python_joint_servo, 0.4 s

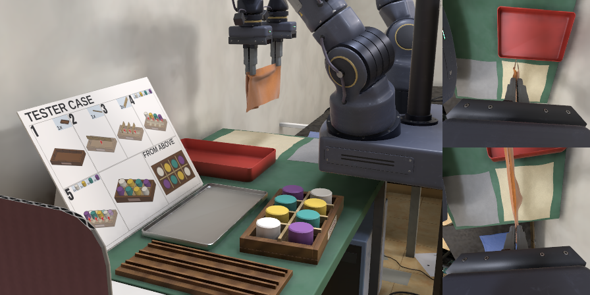R joints -24 21 -20 103 -15 59 100, 438 -208 252, 0 0 -100, 100 4 0, 3. L joints -17 40 26 92 -34 69 -30, 429 -19 252, -1 0 -100, 100 5 -1, 3. Torso joints 574. Base. Camera -253 1308 472, 49 -83 -28, -86 -50 -2
right.servo_j([-0.412, 0.370, -0.356, 1.806, -0.258, 1.028, 1.742])
right.gripper.move(0.003)
left.servo_j([-0.304, 0.703, 0.448, 1.606, -0.593, 1.201, -0.520])
left.gripper.move(0.003)
torso.move(0.574)
base.move(0.000, 0.000, 0.000)

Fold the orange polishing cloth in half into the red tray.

right.servo_j([-0.409, 0.374, -0.356, 1.802, -0.257, 1.028, 1.740])
right.gripper.move(0.006)
left.servo_j([-0.305, 0.706, 0.447, 1.601, -0.594, 1.203, -0.521])
left.gripper.move(0.006)
base.move(0.003, -0.002, 0.000)
